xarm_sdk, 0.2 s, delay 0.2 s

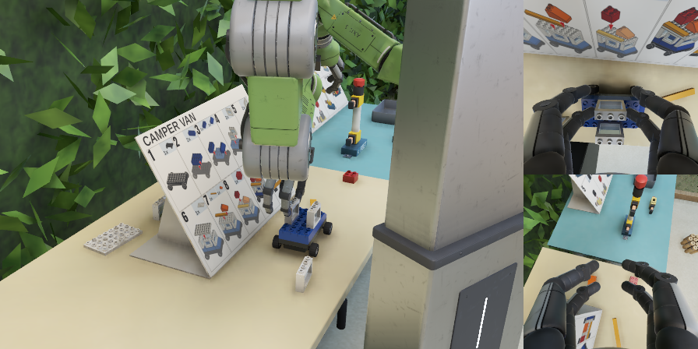R 500 -234 260, 40 -40 -82, -71 -71 0, 32, tips 18 -24 147, 18 24 147, -18 24 147, -18 -24 146. L 291 29 87, 6 5 -100, 54 -84 -1, 58, tips 18 37 146, 18 -37 146, -18 -30 146, -18 30 145. Base. Camera -573 688 629, 75 -52 -40, -57 -82 0
right.set_servo_cartesian([499.8, -233.7, 259.7, -180.0, -34.9, -45.1])
right.set_gripper_position(214)
right.move_thumb(18.4, -23.8, 146.6)
right.move_index(18.4, 23.9, 146.7)
right.move_middle(-18.4, 24.0, 146.8)
right.move_ring(-18.4, -24.5, 146.4)
left.set_servo_cartesian([290.9, 29.2, 87.3, -179.5, -4.6, 32.6])
left.set_gripper_position(388)
left.move_thumb(18.4, 37.0, 146.4)
left.move_index(18.4, -36.6, 146.2)
left.move_middle(-18.4, -29.7, 145.5)
left.move_ring(-18.4, 29.9, 145.4)
base.move(0.0, 0.0, 0.0)

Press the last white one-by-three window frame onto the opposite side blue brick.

right.set_servo_cartesian([500.0, -233.7, 259.5, -180.0, -34.9, -45.1])
right.move_thumb(18.4, -23.6, 146.7)
right.move_index(18.4, 24.2, 146.8)
right.move_middle(-18.4, 24.3, 146.1)
right.move_ring(-18.4, -24.3, 146.3)
left.set_servo_cartesian([291.0, 29.2, 87.4, -179.4, -4.6, 32.6])
left.set_gripper_position(391)
left.move_thumb(18.4, 37.2, 146.4)
left.move_index(18.4, -37.0, 146.2)
left.move_middle(-18.4, -28.4, 145.6)
left.move_ring(-18.4, 28.8, 145.7)
base.move(0.1, 0.0, 0.0)
